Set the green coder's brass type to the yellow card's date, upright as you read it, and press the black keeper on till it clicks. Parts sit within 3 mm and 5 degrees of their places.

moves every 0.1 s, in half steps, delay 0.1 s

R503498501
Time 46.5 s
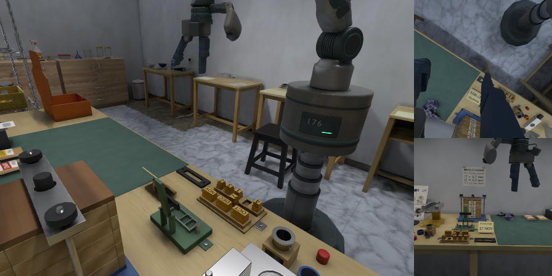C524 R496525440499600500587500451090e578419470

E499510
E496534
E492568
E487602
E485626
E484634
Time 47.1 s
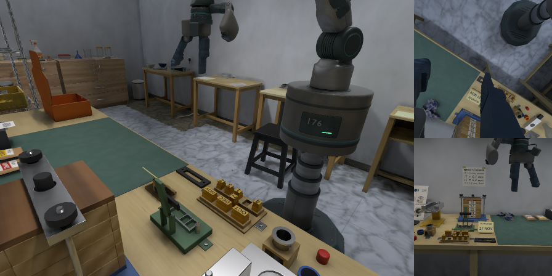C524 R496525440499600500587500451090e578419470

E485625
E488600
E492563
hold
hold
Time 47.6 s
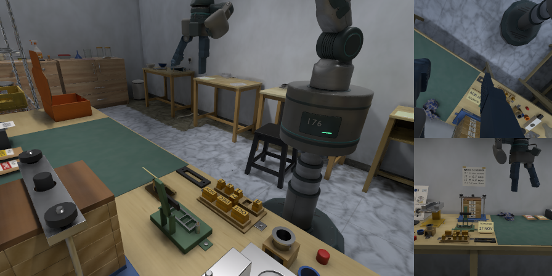C524 R496525440499600500587500451090e578419470

hold
hold
hold
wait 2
B507504500
B518512500
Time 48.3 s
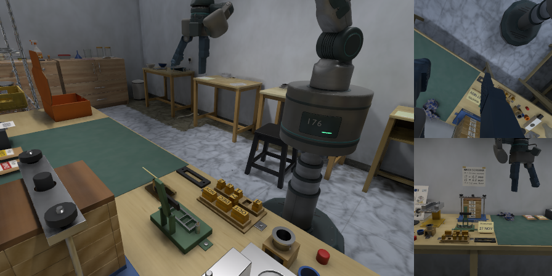C524 R496525440499600500587500451090e578419470

B532521501
B542527501
B550532501
B552534501
B551533501
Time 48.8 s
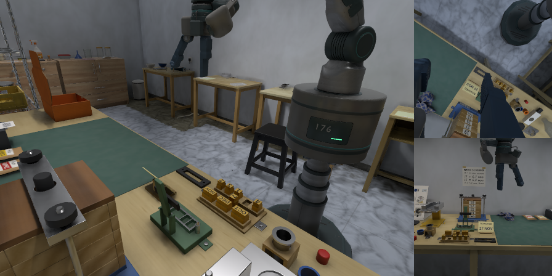C524 R498525417499600500588500452090e579419444

B546529501
B538524501
B526517501
hold
hold
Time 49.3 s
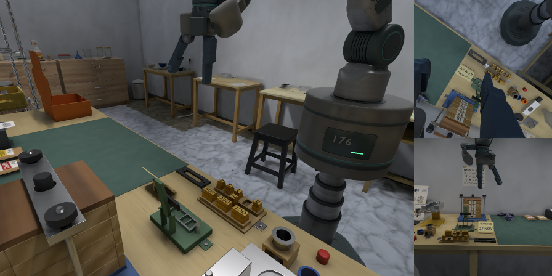C524 R500525393499600500588501452090e581419425

hold
hold
hold
hold
hold
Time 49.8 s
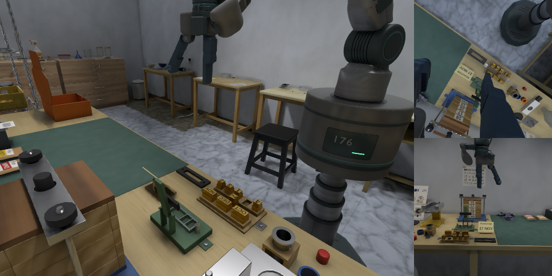C524 R500525394499600500588500452090e581419425

hold
R507510496499510498500
R510524490495524496500
R514544480492538491500
R518554476491550490500
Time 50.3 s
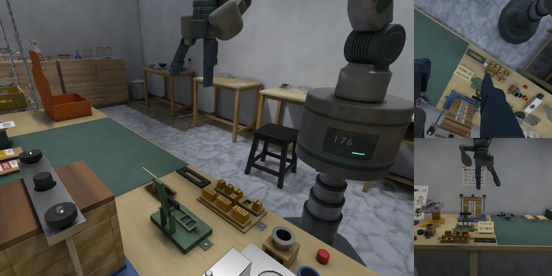C524 R501530392502600497580496440090e579421424

R520564474490556488500
R521562473489558489500
R521562473488556489500
R520562474488556489500
R518564473490556489500
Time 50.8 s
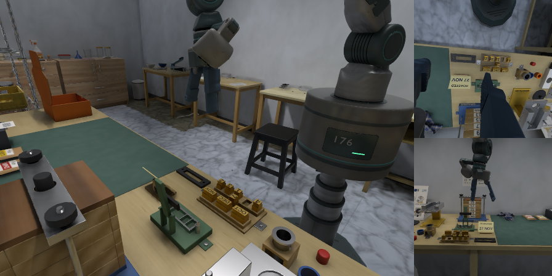C524 R505547385509598484540482410090e572427422

R519564472489558488500
R519564473490558488500
R518564473489556489500
R516564473489556489500
R516564475488556490500
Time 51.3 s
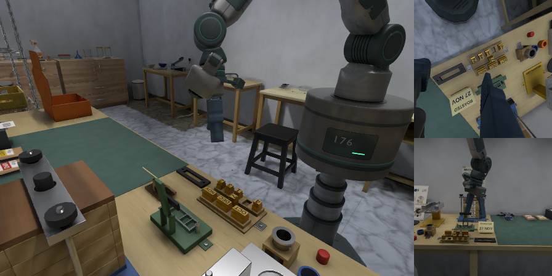C524 R509563379509596472494473404090e566434420

R514564475489558489500
R514566477489556489500
R515570476489556488500
R513570479491554489500
R509560485491544492500
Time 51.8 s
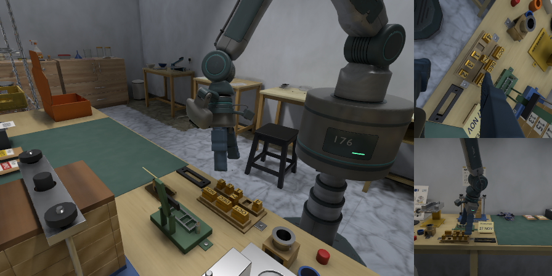C524 R512581372502592460446468422090e560443417

R506544492493530496500
R501522498497516497500
hold
hold
R504496501
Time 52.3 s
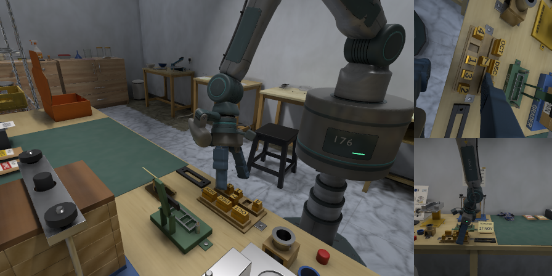C524 R512589371498590457431468435090e557447416

R504498501
R508510499499500502500
R512522497
R514532495499500502500
R512528494
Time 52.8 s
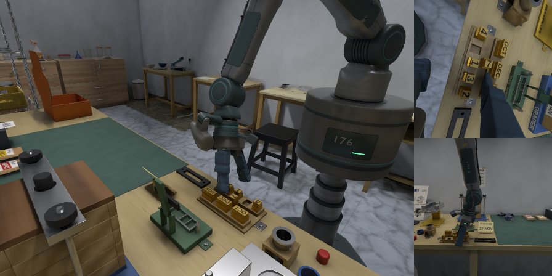C524 R514593370497590457431467435090e556449414

R516518492
R520504487
R524498485
R524496485
R521496488
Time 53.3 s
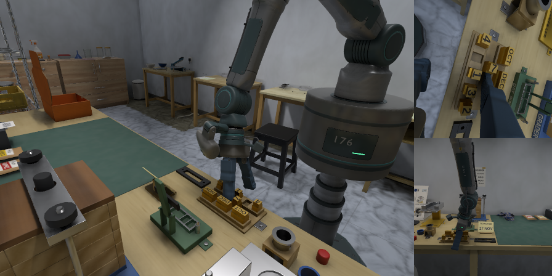C524 R518596367497590457431467435090e557451411

R517494490
R509484494
R502472497
R502460494500498490500
R506458489498496479500
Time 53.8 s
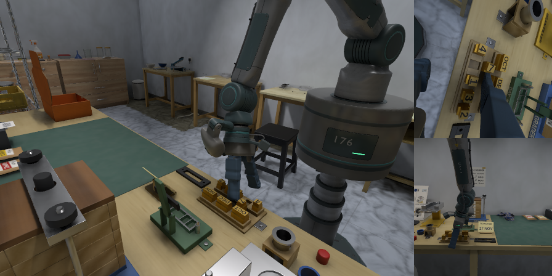C524 R520591365499590457431468435090e559447411

R510470483500496467500
R516484480498494460460
R517492475499494458460
R515492479497494458460
R514492481498496463460
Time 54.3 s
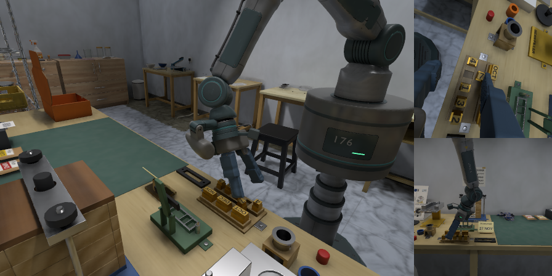C524 R523587359530585456427491432051e555454411

R512494487497498473473
R508494491500498486500
hold
hold
hold
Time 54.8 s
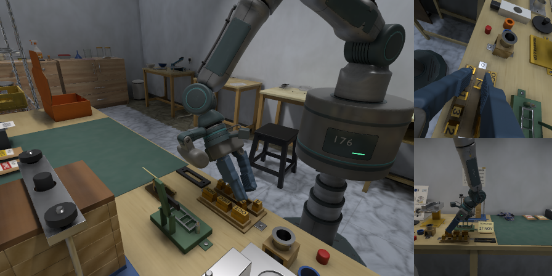C524 R524587358541580456428500431024e553460410

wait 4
R503496500
R506494500
hold
R503496500
hold
R501498501500502500500
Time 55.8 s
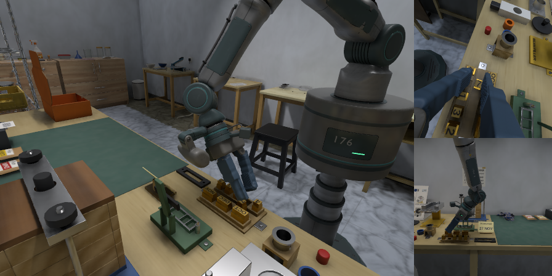C524 R524586357541580456428500431024e553460410

R499502499500508500500
R496504496500514500500
R497512497500512500500
R500516500
R503518500
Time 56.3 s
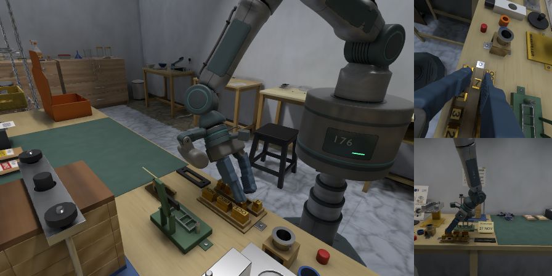C524 R523588357538580454423500437024e552461410

R503516500
R504512501
R504516501500500500476
hold
hold
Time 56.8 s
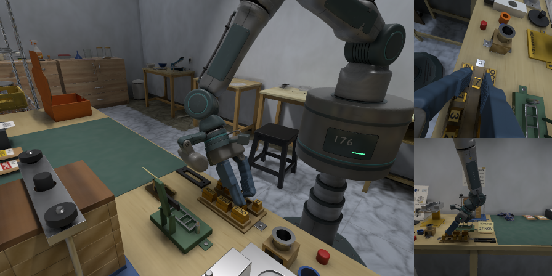C524 R523590357538579452423498436022e551462410

hold
hold
R504516501
hold
hold
R504496501
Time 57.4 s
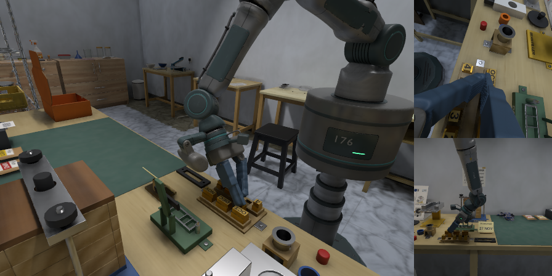C524 R523590357538579452423499436000e551462410

R503480503505500504540
R499476514511502515540
R496482530518504525540
R491492539522506533540
R488500537522506536518
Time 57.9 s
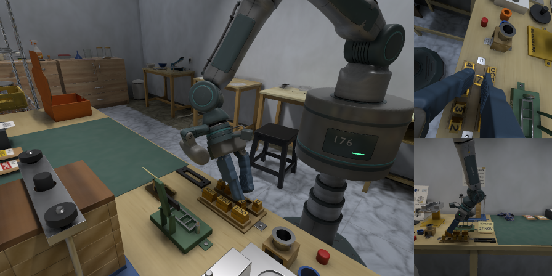C524 R522587361524588460422494438047e557452410

R491514531519506530500
R495530524514504521500
R500540510509502511500
R506536499
R512520489
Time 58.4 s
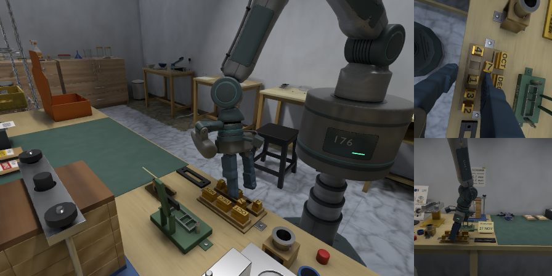C524 R520593366508595469421487440050e559450407

R518506485
R520498482
R520498482
R518498485
R514494488
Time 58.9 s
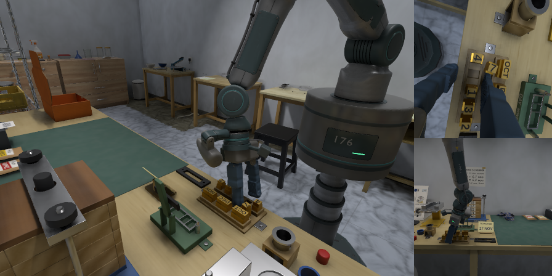C524 R524596362508595470421487439050e560451404

R509482494
R504466498500498500500
R503452502497488500500
R506448499494472498477
R510462493491450496500
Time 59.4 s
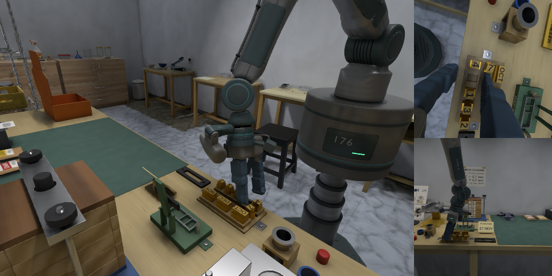C524 R525587361511594469427486433048e563445406

R513480487490434494500
R517494486489424494500
R518494487486422495500
R518494487485422495500
R517496489487424494500
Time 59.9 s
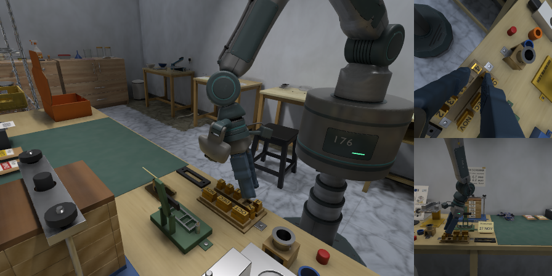C524 R529585357534590474481480404027e560452403

R515500488488424493500
R517500488487424493500
R516500490486428494500
R515500492489434494500
R510500494491448495500
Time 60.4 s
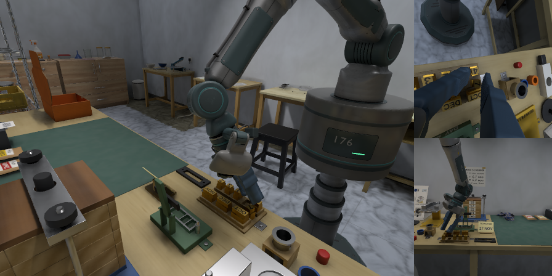C524 R532585354550586493541470414027e558463396

R509500495494466498500
R505498498496484498500
hold
hold
R499508502502500501500
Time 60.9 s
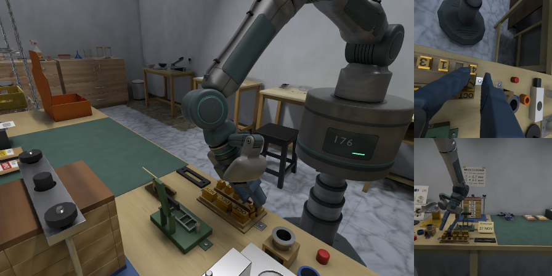C524 R533586354552586499553467422027e559466394

R496518502502498501500
R497528501
R502528501
R502520501
R502510501
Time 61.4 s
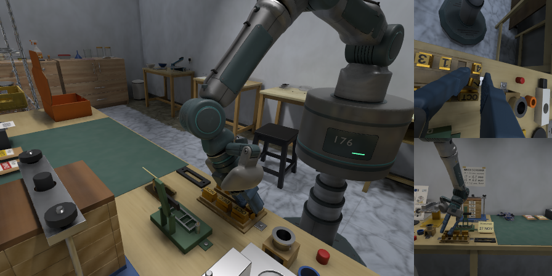C524 R532592354552586500554467423027e557471393

R502502501
hold
R502498501500500500473
R502498501
hold
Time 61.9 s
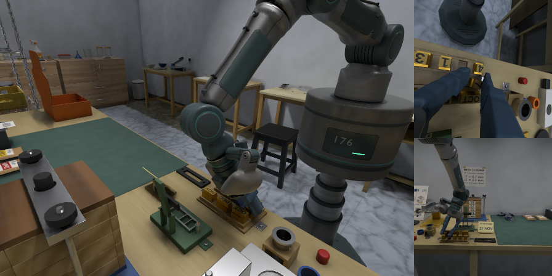C524 R532593354552586500554467423021e557472393

hold
hold
hold
R504480500
R502462501500502500500
R492440498499512502500
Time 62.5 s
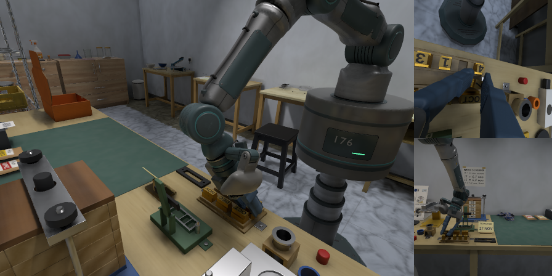C524 R532591354552586500554467422020e558469393

R480436495498524503500
R459450488495546504500
R444476483496562504500
R434492481493572506500
R431496478494574509500
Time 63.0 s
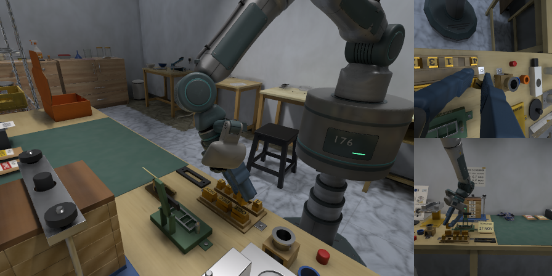C524 R521581350544587477519466408020e556462401

R432494482493574509500
R432494481494574508500
R429494484495574509500
R429496483494574508500
R427502484495572509500
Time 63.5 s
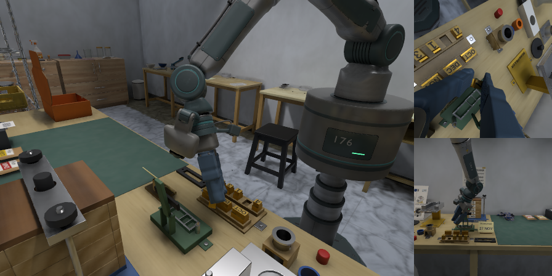C524 R504580346518587454468461414020e555457407

R431510486495566508500
R450520489498546507500
R473526493499522504500
R490520497
R498506499500502500500
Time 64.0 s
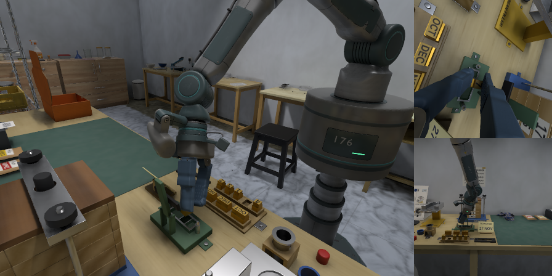C524 R491585343495586449438457434020e554460406

hold
hold
hold
hold
R500504503499500502500
R498510506499502502500
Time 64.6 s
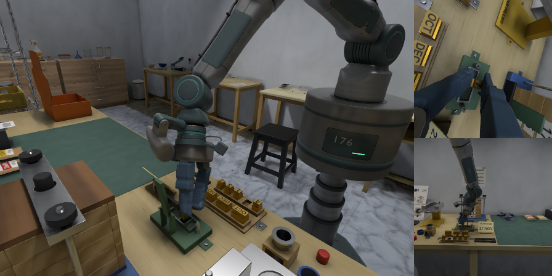C524 R491585343495586449438457434020e554461406

R499510507
R502506504
R507502501
R508502499
R508502499501500496500
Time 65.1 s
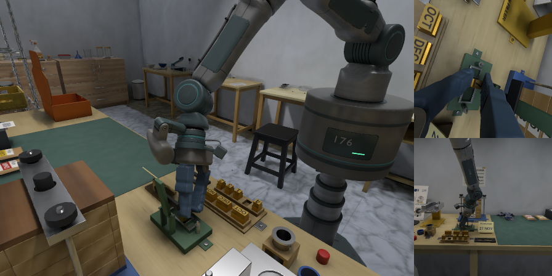C524 R491587344494586449437457435020e554462406

R504504501500500490500
R497504500498500486500
R496506502498500483500
R497504500500500484500
R497502500499500489500
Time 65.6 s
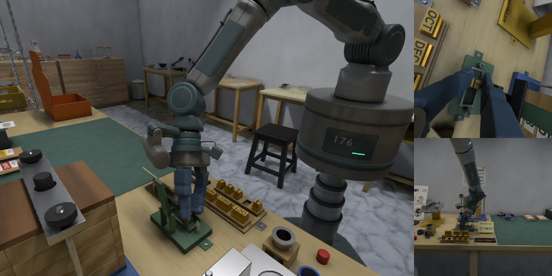C524 R490590344505586448432465435020e551468407

hold
hold
hold
R500498500500500503510
hold
